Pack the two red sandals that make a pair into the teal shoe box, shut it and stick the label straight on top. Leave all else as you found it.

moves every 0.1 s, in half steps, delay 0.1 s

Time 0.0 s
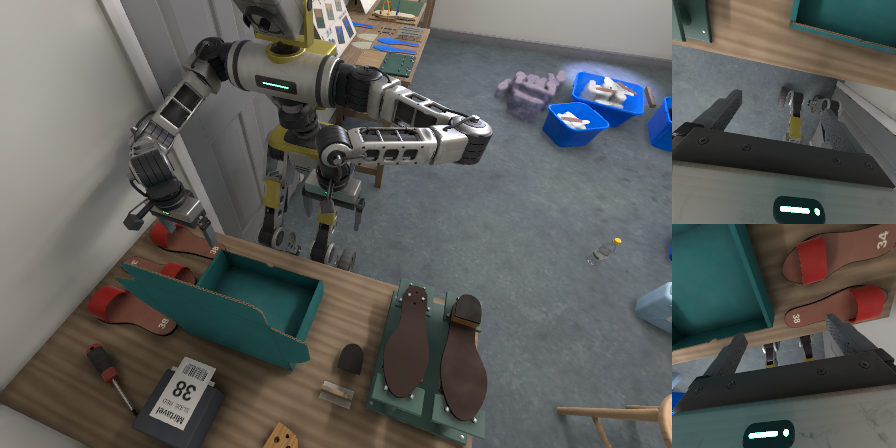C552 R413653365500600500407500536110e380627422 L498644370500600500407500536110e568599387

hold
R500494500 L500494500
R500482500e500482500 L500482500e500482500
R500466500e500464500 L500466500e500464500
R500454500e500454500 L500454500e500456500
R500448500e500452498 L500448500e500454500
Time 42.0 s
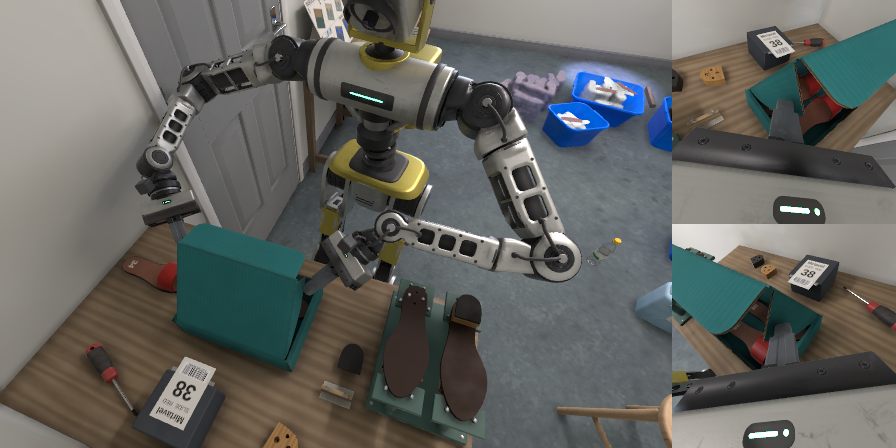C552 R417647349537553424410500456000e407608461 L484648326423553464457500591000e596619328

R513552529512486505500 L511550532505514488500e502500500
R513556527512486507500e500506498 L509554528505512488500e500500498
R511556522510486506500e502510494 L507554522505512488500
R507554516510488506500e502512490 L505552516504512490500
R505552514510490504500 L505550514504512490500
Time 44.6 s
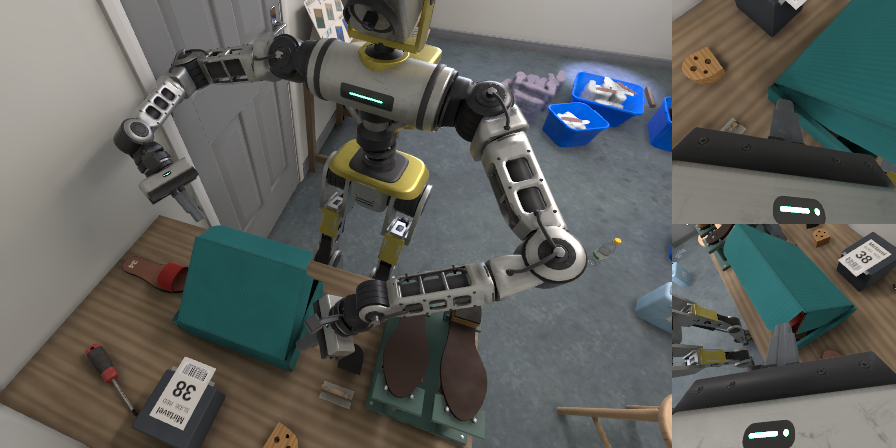C552 R424637365556567451435500424000e405600464 L479669301436576489482500598000e584604317

R587488470 L472528445500504494500
R596498464 L477540465500502496500
R598504462500500498500 L483546487
R596508464e502534446 L488542501500500498500
R588512464 L492530510
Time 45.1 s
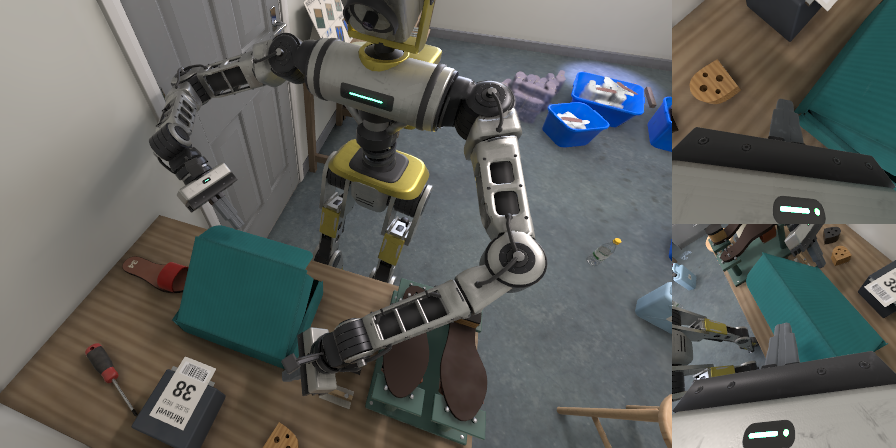C552 R450635357557567453436500423000e405607454 L473678291439579491485499599000e570607317

R573514467 L495516512
R555518474 L498508510
R535520481 L498502508
R515520489
R502522496498500498500
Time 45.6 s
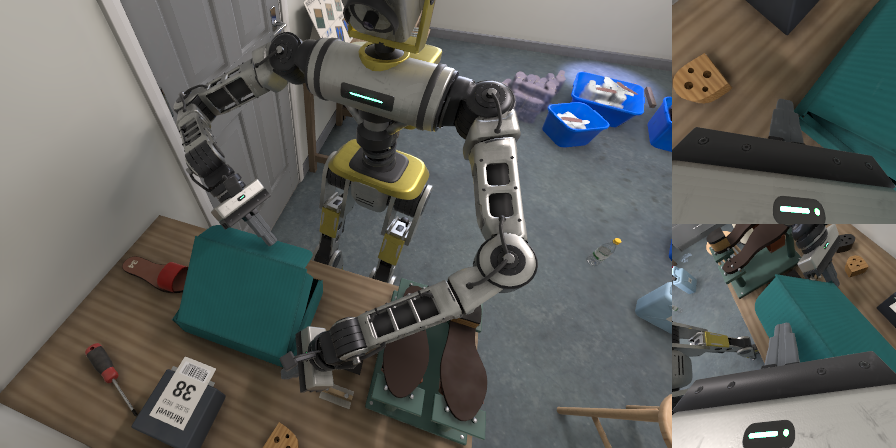C552 R466640349557567453436500423000e407615442 L472681293439579491485500599000e568609318

R500524500494500496500
R498526502494500494500
R498530502492500490500
R498534500490502490500
R496536498490502490500
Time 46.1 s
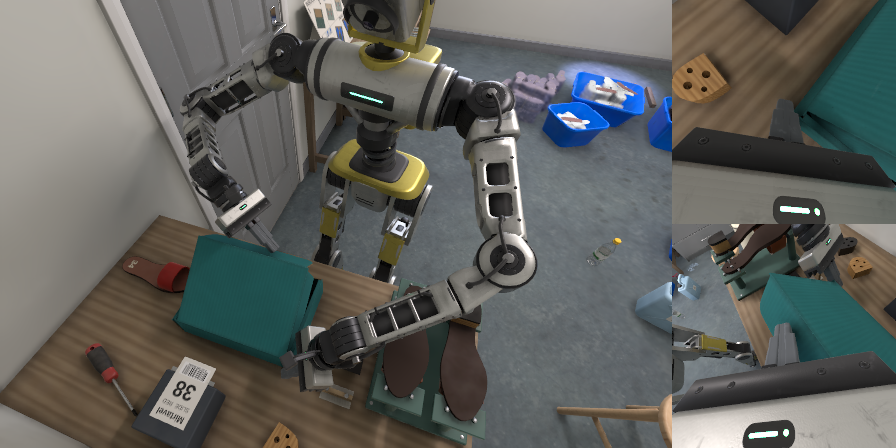C552 R466647350562560449436500423000e409618445 L472681293439579491485500599000e568609318

R494536498490500490500
R494534496492500490500
R492532496492502492500
R492532496492502494500
R494532496494502494500
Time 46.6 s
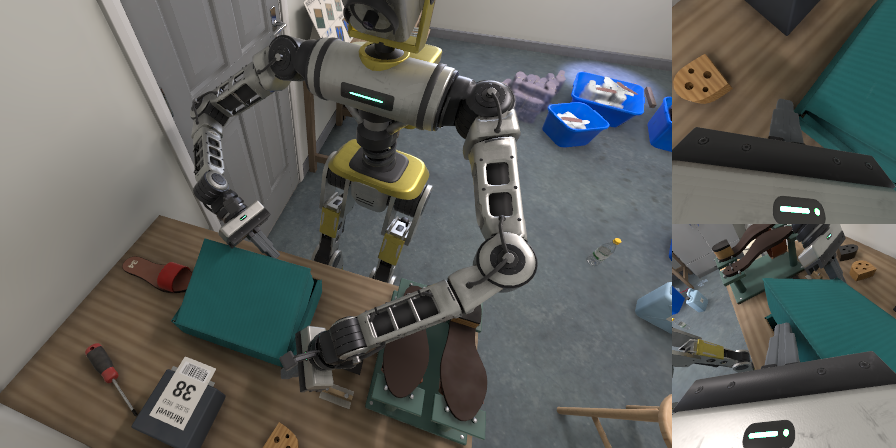C552 R465655350567549445437500423000e412623450 L472681293439579491485500599000e568609318

R496530496494502492500
R496530496494502492500
R498530498494502492500
R500532498494504492500
R502530498496504492500
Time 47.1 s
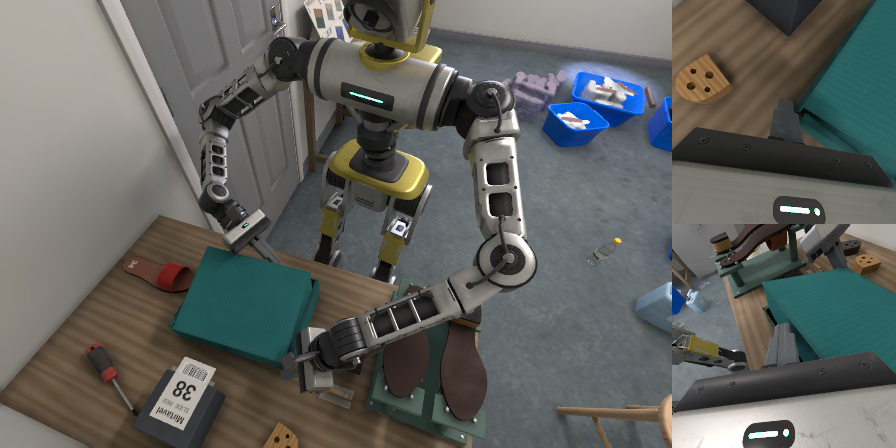C552 R465664352569546444437499422000e415627452 L472681292439579491485500599000e568609318

R502526500
R502520504
R506514508 L500500506
R507506512e503500514 L504490500
R509500516 L508474494
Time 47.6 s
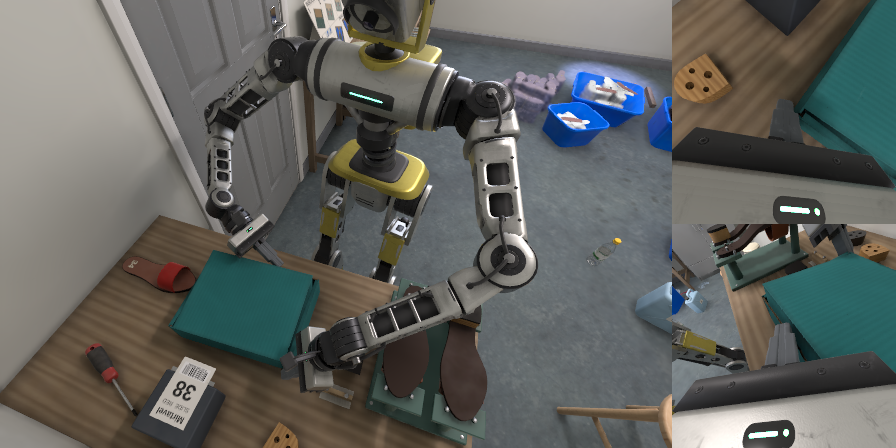C552 R465670354569544443437499422000e418630455 L472681293439579491485500599000e568609318

R509498516 L512452491
R506498510 L516440491
R502498504 L514444495
L510460498e516472493
L506480500
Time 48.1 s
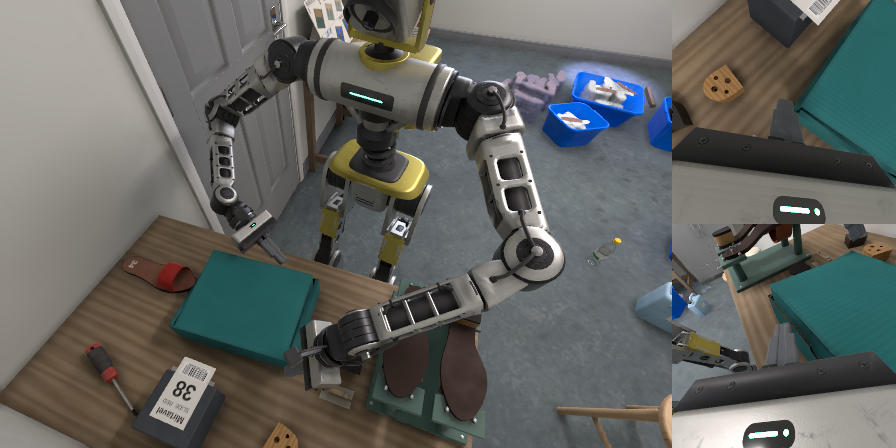C552 R467670357570543442436500423000e418629458 L475668291439579491485500599000e574603316

L502494500
L500500500
hold
R500498500 L500500502498500500540
R500490500 L502496504494502498540
R498480498 L504490508488504495540
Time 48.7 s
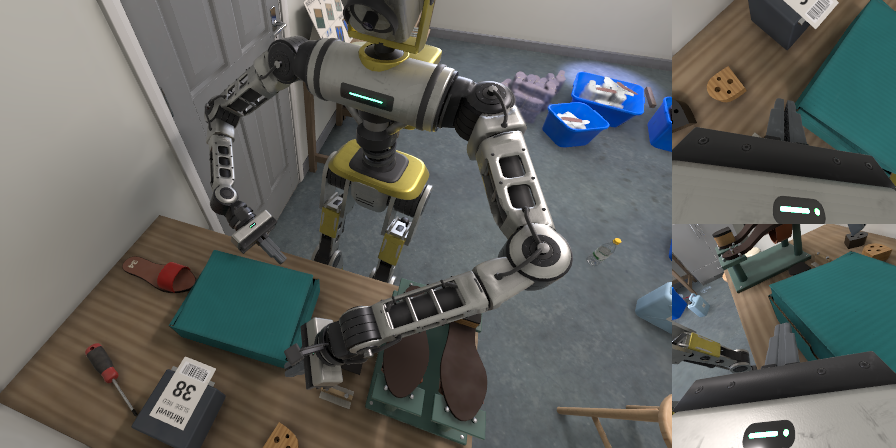C552 R467670357570542442436500423000e418629458 L476666291439579491485500599019e575600315

R492470492502498504500 L507484514480508493526
R483466483506498508500 L509478520472510489500
R471472469511496513500 L509472524467512487500
R464482460515494517500 L503470526463514486500
R464500462519494521500 L485476521463514486500
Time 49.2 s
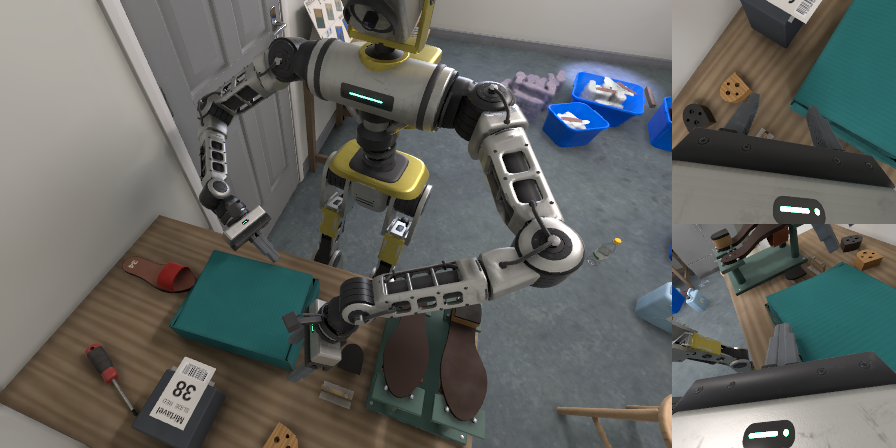C552 R463662353568549445438500422000e414625453 L477661296445580478494522597066e576595314

R471516469519496525500 L461484514466512489500
R481526481515498521500 L438496507472510489500
R490530494511500517500 L420506501474510489500
R498530502508500510500 L410510498474510491500e397506518
R502528504 L408512498476508493500e397506526
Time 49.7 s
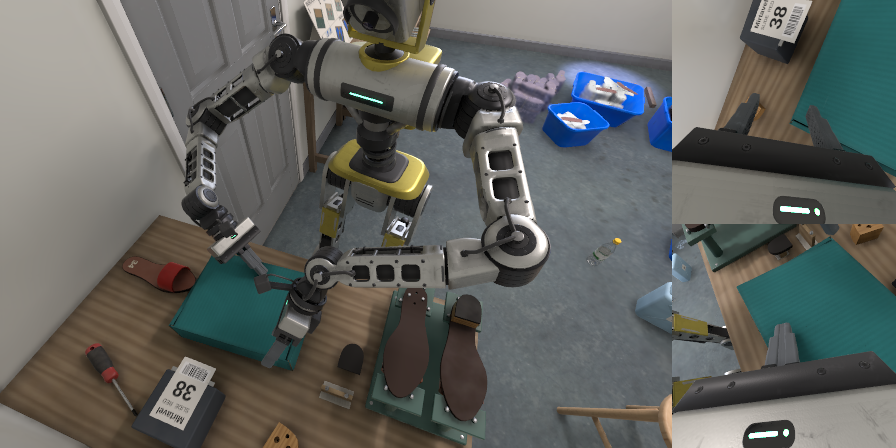C552 R456666346558569456440500420000e412624441 L465658299450577460509551586066e561594315

R504524504 L404510498476508493500
R504520504 L406510498478510491500
R502514502 L416508498480508493500
R500508504 L432508497482506495500
R496500506 L452506498488504495500
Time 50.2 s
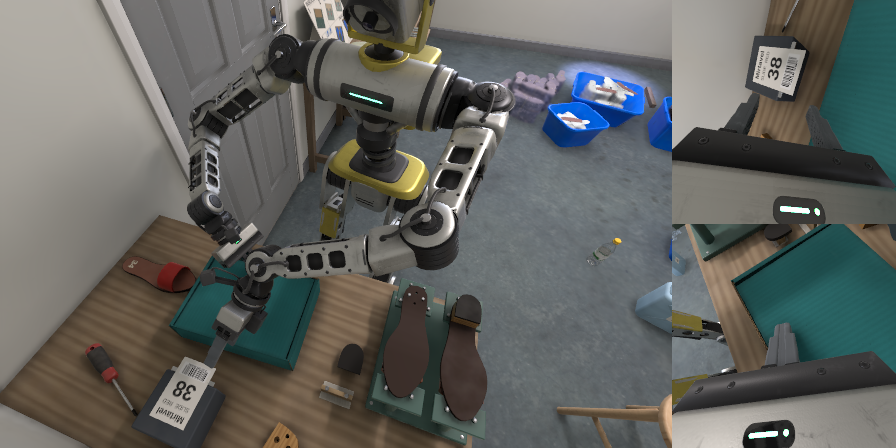C552 R457672347557570457440500420000e413625441 L439660298452571448520566572066e533597325

R487490511 L470504499492502498500
R473474517502502502500 L486502499496502500500
R459462520500506500500
R441460519500512500500
R425464517500520500500
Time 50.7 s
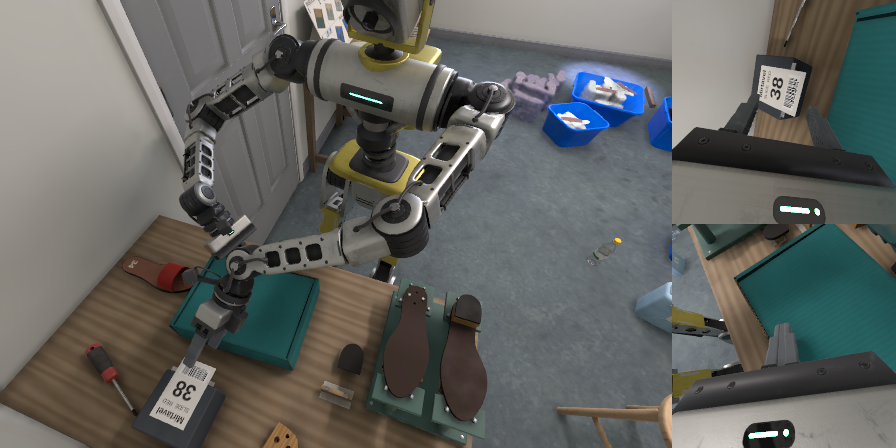C552 R451667350556571456438500421000e410621445 L432661298453568444524571567066e526599331

R411470512500528500500e484456539
R402476508500532500500
R398476504500536500500
R402480506500536500500
R410482506500532500500
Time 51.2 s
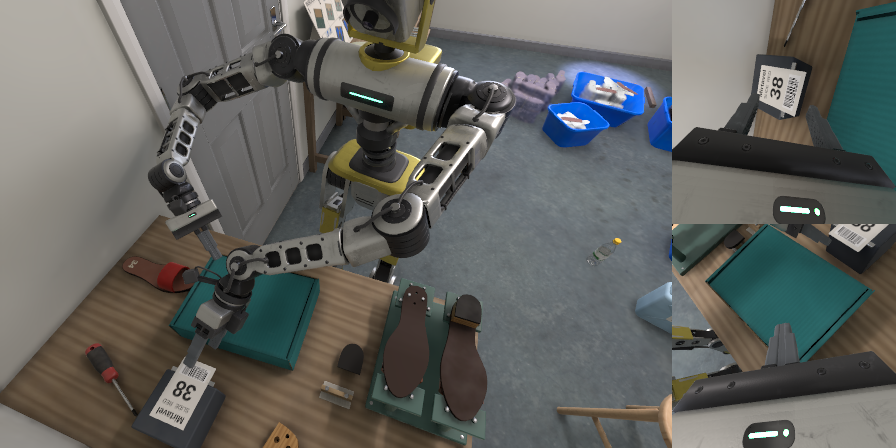C552 R426659353542571443420500441000e406611456 L432661298453568444524571567066e526599331

R424484505500526500500
R446490504500518500500
R468494501500512500500
R486498499
R496498500
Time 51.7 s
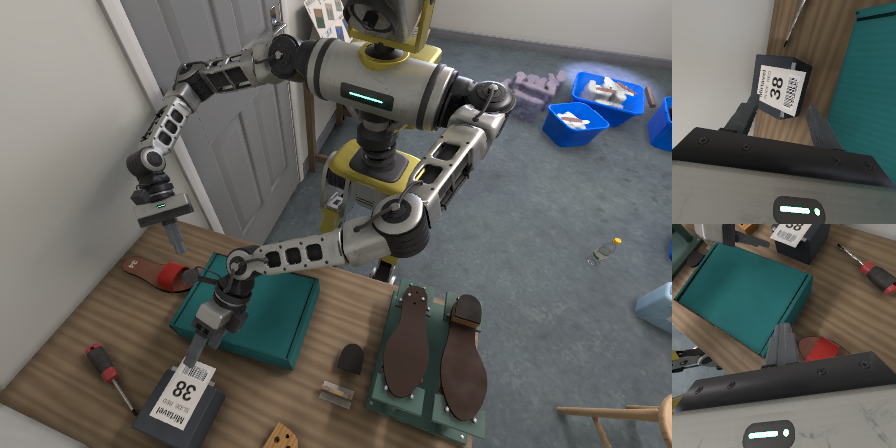C552 R408655354529571435409500460000e406606460 L432661298453568444524571567066e526599331

hold
hold
L496504496
L492510492
L489518487
L485524481
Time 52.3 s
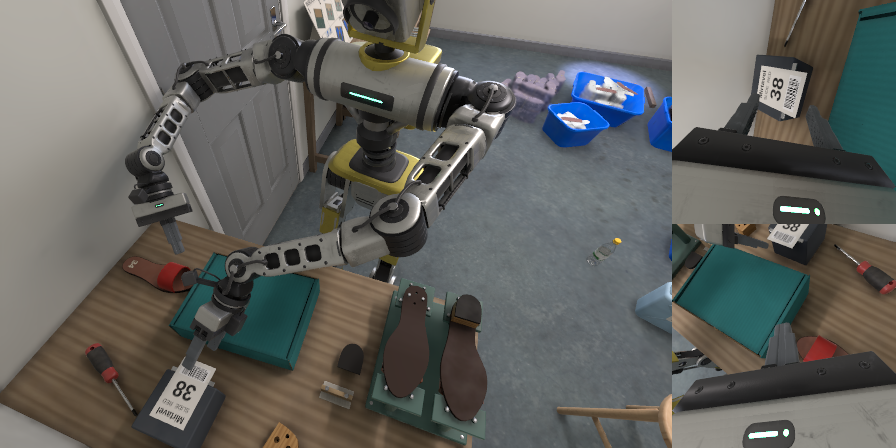C552 R408655354528571435408500460000e406606460 L431662297452568444523571567066e525600332

L481526479
L481524479
L485518485
L492512492
L496506496
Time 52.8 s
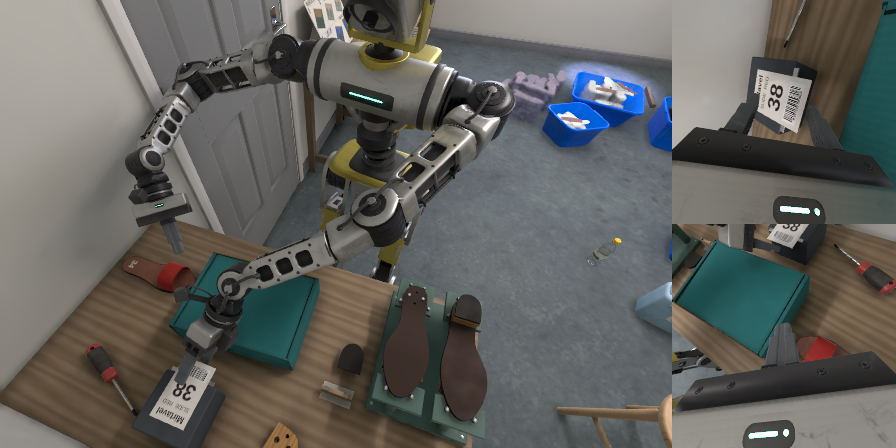C552 R408655354528571435408500460000e406606460 L426669292453568445524571567066e517606341

hold
hold
hold
L502500498500498500460
L502500500500498500460
